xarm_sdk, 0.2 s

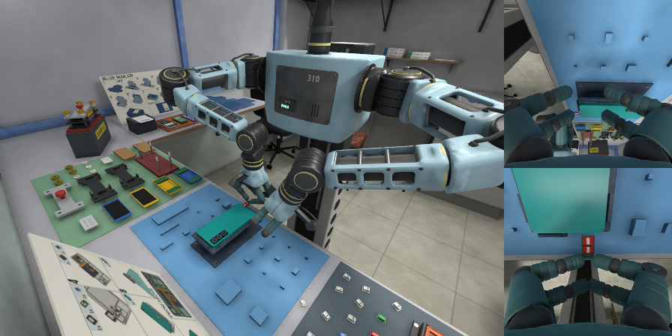R 298 -24 43, -5 -1 -100, 0 -100 1, 7, tips 19 -12 109, 19 12 109, -19 7 108, -19 -6 108. L 366 91 72, -1 -41 -91, 100 0 -1, 36, tips 19 26 110, 19 -26 111, -19 -26 110, -19 26 111. Base. Camera 725 354 506, -64 -57 -52, -67 74 0
right.set_servo_cartesian([297.8, -23.8, 42.6, 179.2, 2.9, 0.2])
right.set_gripper_position(57)
right.move_thumb(18.6, -11.5, 108.9)
right.move_index(18.6, 12.2, 109.4)
right.move_middle(-18.6, 6.8, 107.7)
right.move_ring(-18.6, -6.0, 107.8)
left.set_servo_cartesian([366.5, 90.8, 72.2, -179.3, 24.1, 90.4])
left.set_gripper_position(274)
left.move_thumb(18.6, 26.2, 110.5)
left.move_index(18.6, -26.0, 110.5)
left.move_middle(-18.6, -25.9, 110.5)
left.move_ring(-18.6, 26.0, 110.5)
base.move(0.0, 0.0, 0.0)

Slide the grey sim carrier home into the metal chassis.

right.set_servo_cartesian([302.8, -24.1, 42.3, 178.5, 2.7, 0.1])
right.set_gripper_position(0)
right.move_thumb(18.6, -8.5, 106.9)
right.move_index(18.6, 7.2, 106.4)
right.move_middle(-18.6, 5.1, 106.3)
right.move_ring(-18.6, -4.3, 106.4)
left.set_servo_cartesian([366.6, 90.7, 72.2, -179.4, 24.1, 90.4])
left.set_gripper_position(275)
left.move_thumb(18.6, 26.5, 110.5)
left.move_index(18.6, -26.6, 110.4)
left.move_middle(-18.6, -26.6, 110.4)
left.move_ring(-18.6, 26.6, 110.4)
base.move(0.1, -0.2, 0.0)
